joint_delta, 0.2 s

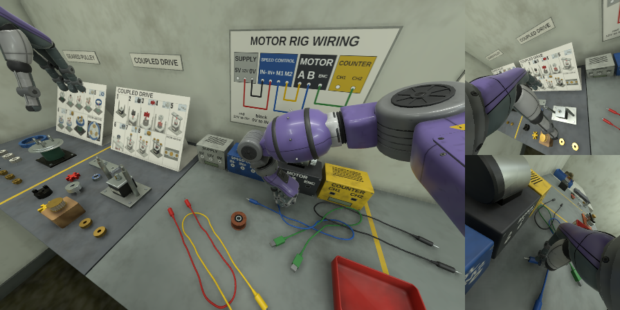R joints 128 31 -122 92 -82 100 0, 472 -227 22, 0 0 -100, -56 -83 0, 0, tips 11 41 124, 22 43 123, 6 52 126, -10 43 56. L joints 119 45 -40 95 65 -112 35, 542 251 363, 0 0 -100, -100 0 0, 96, tips 15 12 123, 21 -106 124, 4 -106 125, -13 -107 122. Torso joints 400. Base. Camera 181 -15 445, 79 -15 -59, -18 -98 0

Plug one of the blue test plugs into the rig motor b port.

R493498497495497495499500t505508498i501502501m500495497r501499502 L502498499497499500499500 B500500500
